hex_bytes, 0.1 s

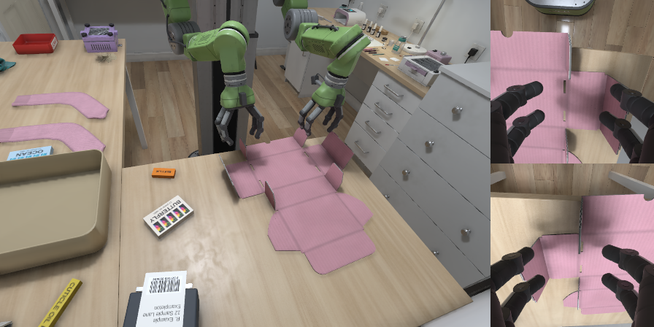R 28 467 572, 17 94 -29, 92 -5 38, 74, tips 18 -49 146, 18 41 147, -18 43 147, -18 -41 147. L 269 463 637, -5 100 -2, 92 5 38, 74, tips 18 49 147, 18 -40 147, -18 -41 147, -18 41 147. Base. Camera 566, 6 71 70, 100 -8 0

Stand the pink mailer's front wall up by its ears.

85682A7EE8147AE8028E88008238018007D78018007D98018008288018387E68057DC7FD8028F68007DC7FF80082E80080082E8008007D3800800800800
